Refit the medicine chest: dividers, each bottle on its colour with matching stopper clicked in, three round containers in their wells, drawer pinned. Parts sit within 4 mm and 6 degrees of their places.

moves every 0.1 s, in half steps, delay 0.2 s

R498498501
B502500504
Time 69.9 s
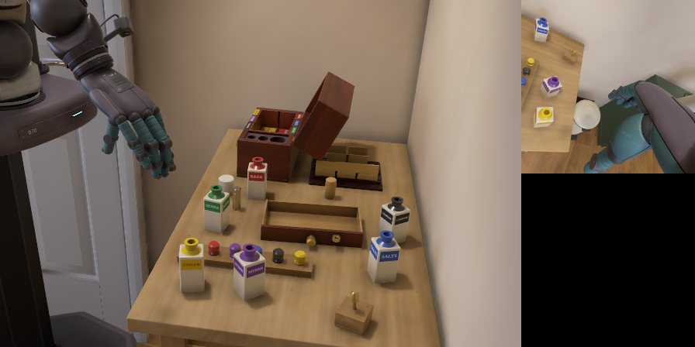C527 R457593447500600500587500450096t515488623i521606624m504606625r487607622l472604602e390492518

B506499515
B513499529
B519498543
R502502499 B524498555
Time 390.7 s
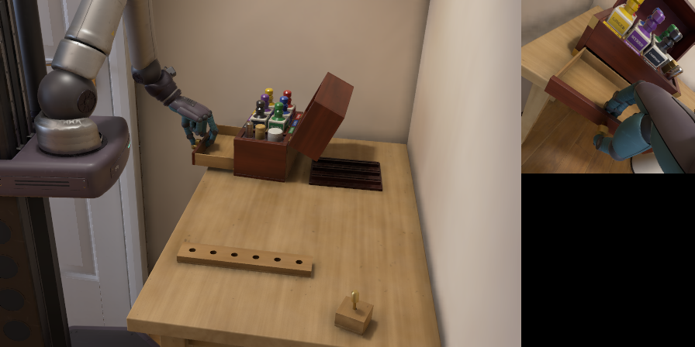C527 R466656606512599499598488483025t516524625i523565626m506565625r490543556l478542551e432528572

R510498496
R512498497
R512498497502502499500
R510498496
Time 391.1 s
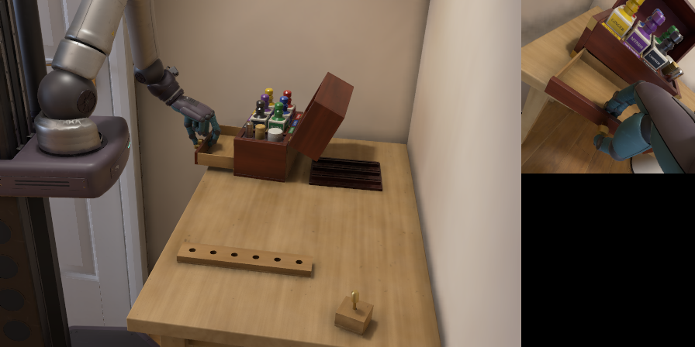C527 R468656606512599499598488483025t516524625i523565626m506565625r490543556l478542551e432528571

R505498497
hold
hold
R510498496499500498500
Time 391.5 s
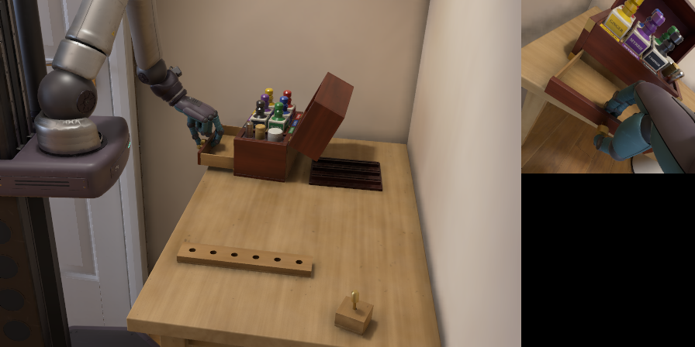C527 R469656606513599500598488482025t516524625i523565626m506565625r490543556l478542551e433528571

R520498494499502498500
R529498493
R533498493501502497500
R533498493500502496500
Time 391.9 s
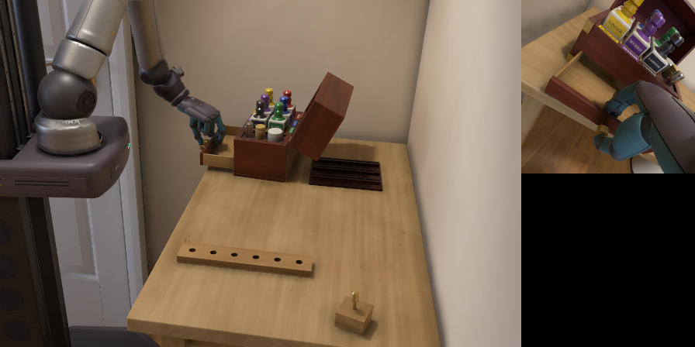C527 R472656605513599499597487481025t516524625i523565626m506565625r490543556l478542551e434528571

R532498491500502496500
R531498492500502496500
R529498493t500526492i500489496
R520498494
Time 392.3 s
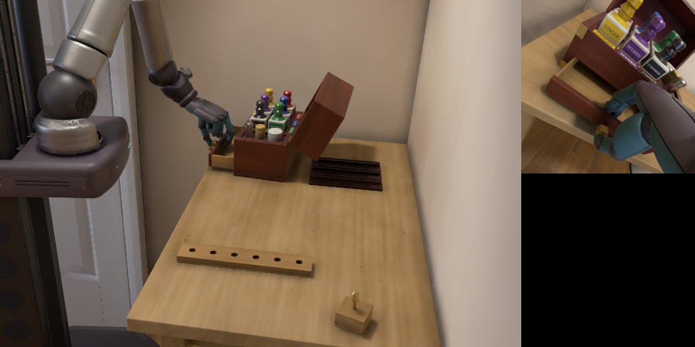C527 R478656604515599499597485480025t516524625i523565626m506565625r490543556l478542551e435529571

hold
hold
hold
hold
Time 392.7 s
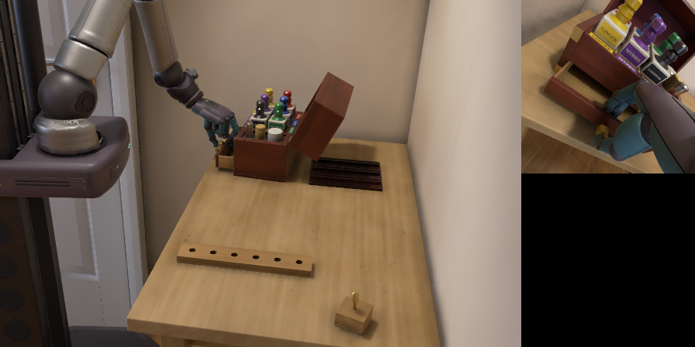C527 R481656604515599499597485480026t515524625i524565625m506565625r490543556l478542551e436529571

hold
hold
R497496499
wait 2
R497498499t500513497i499495499m500493497
Rt500499500i500499500m500499500
Rt500498500i500502500m500502500
R499498498t500496500i500504500m500504500
Rt500495500i500508500m500509500r500499502l500499501
Rm500507500r500496504l501498505
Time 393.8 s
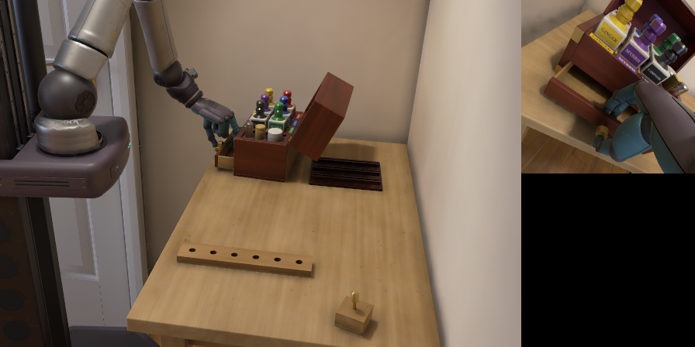C527 R481656604516599499597485480031t515521625i524567625m507567625r490543556l478542551e436529571

Rt500499500i500504500r500499505l500498503
Rt500501500r500499503l501498506
Rt500502500r500501504
Rl501499504
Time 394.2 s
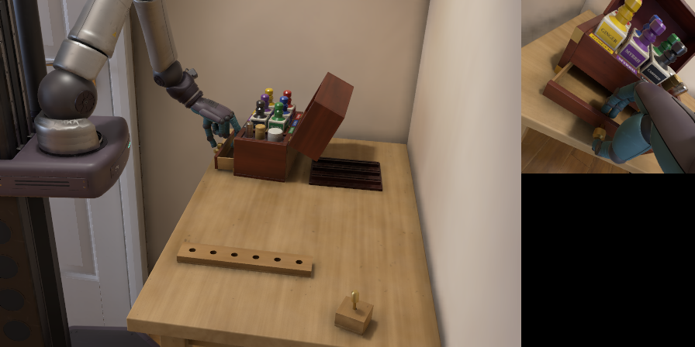C527 R481656604516599499597484480041t515518625i524574626m507574625r490541560l478540555e436529571

R499490498r500501503
R499472498r500500502
R489460502501500502500l500500501
R474458507500500504500r500499501
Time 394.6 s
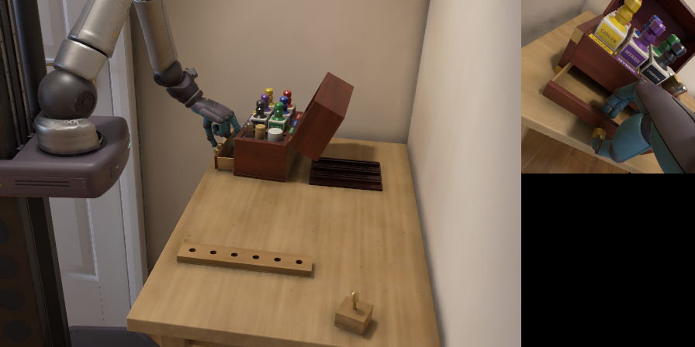C527 R481654604516599499597485480039t516519625i524574626m507574625r490542564l479539559e435528570

R450470515501502509500r500499501
R428484522499502513500
R422506523499502513500r500499501
R430528521499502513500
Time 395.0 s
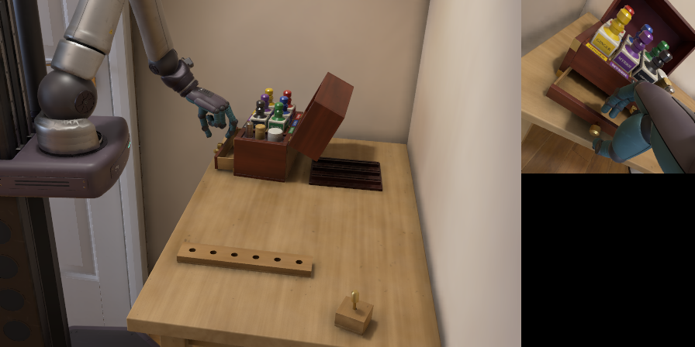C527 R474649606511599499597489479039t516519625i524574626m507574625r490541565l479539560e432525566

R452548514
R478558507
R503552498
R527530490501500502500
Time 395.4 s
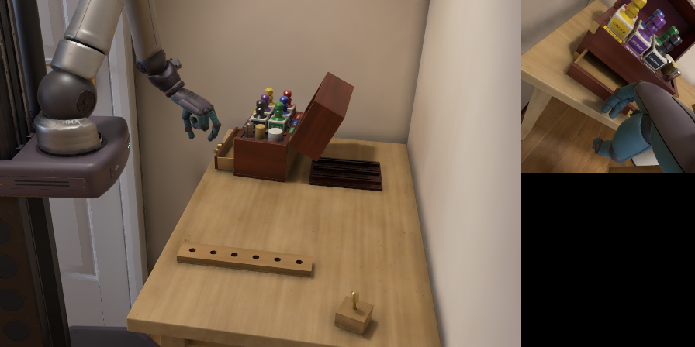C527 R464655610506600498597494478039t516519625i524574626m507574625r490540566l479539560e432528572

R542510488
R550500485
R556500483m500509502
R556500483m500514504
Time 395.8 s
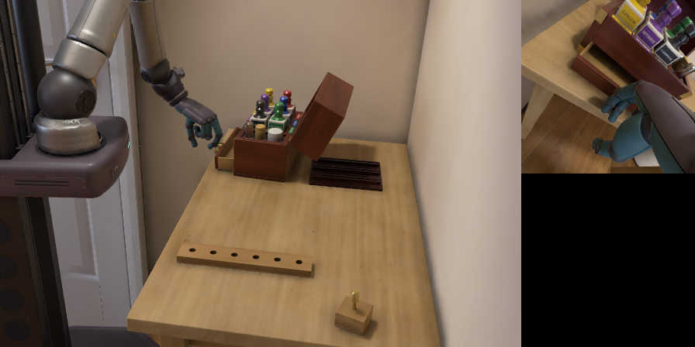C527 R470659608506600499598494479033t516519625i524574626m506561622r490540566l479539560e435530573

R547502484m500519505
R533502489m500521505
Rm501517503
R503500498m500504500
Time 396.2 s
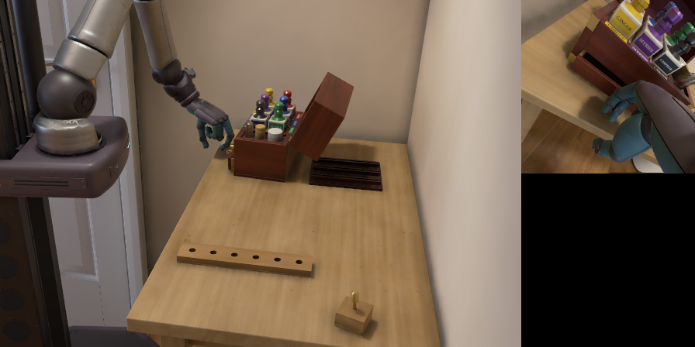C527 R477659606506600498597494478040t516520625i524574626m506576626r490540566l479539560e437530572

Rm500499499
Rm500498499
R501498497m500496499
R503498498m500496500
R507498496m500496500
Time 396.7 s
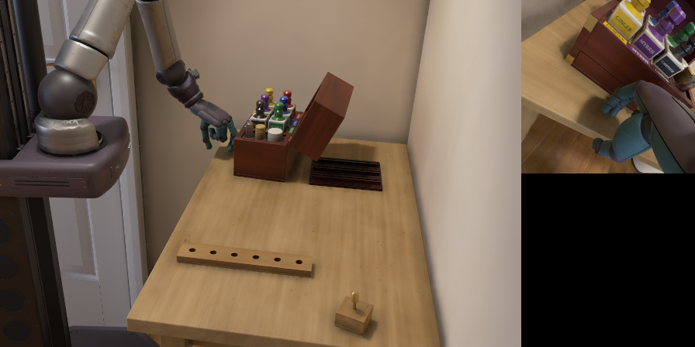C527 R477659606505600499597495478041t515519625i524574626m506578626r490540566l479539560e437530571

R511498495e511502495
R511498495
R511500495
R511500495
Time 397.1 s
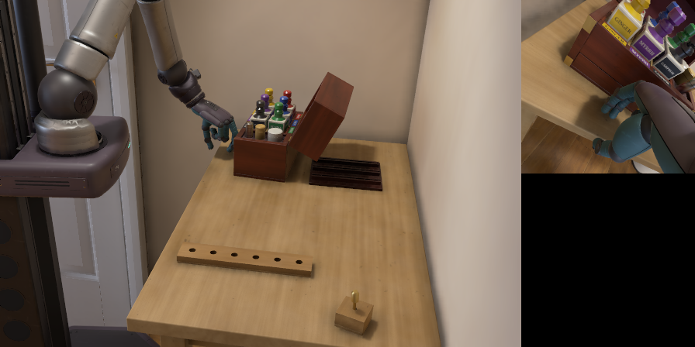C527 R479659606505600499597495478038t515519625i524574626m506572625r490540566l479539560e439530571

R499500498m500504500
Rm501506501
Rm501508501
Rm501507501
